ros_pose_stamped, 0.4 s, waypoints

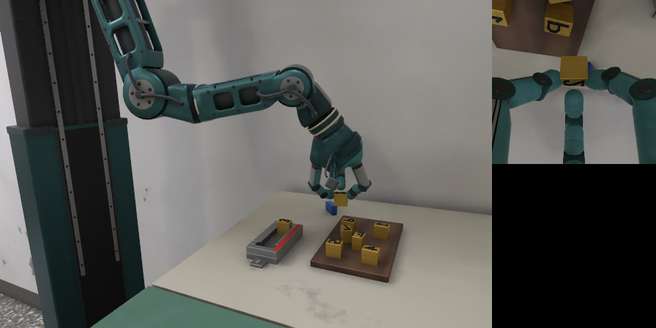R 429 279 913, -16 53 -83, -97 5 23, 16, tips 0 -22 152, 18 11 151, -5 3 146. Camera 745 -367 1129, -64 73 -22, 76 65 -4
pose: {position: {x: 0.4292, y: 0.2791, z: 0.9131}, orientation: {x: -0.635, y: 0.716, z: 0.264, w: 0.120}}
gripper: {position: 0.0161}
thumb: {thumb_x: 0.0000, thumb_y: -0.0218, thumb_z: 0.1519}
index: {index_x: 0.0183, index_y: 0.0106, index_z: 0.1515}
middle: {middle_x: -0.0053, middle_y: 0.0030, middle_z: 0.1458}

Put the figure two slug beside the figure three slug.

pose: {position: {x: 0.3682, y: 0.1855, z: 0.9022}, orientation: {x: -0.598, y: 0.742, z: 0.233, w: 0.194}}
gripper: {position: 0.0011}
thumb: {thumb_x: 0.0000, thumb_y: -0.0113, thumb_z: 0.1477}
index: {index_x: 0.0058, index_y: 0.0030, index_z: 0.1455}
middle: {middle_x: -0.0058, middle_y: 0.0027, middle_z: 0.1460}
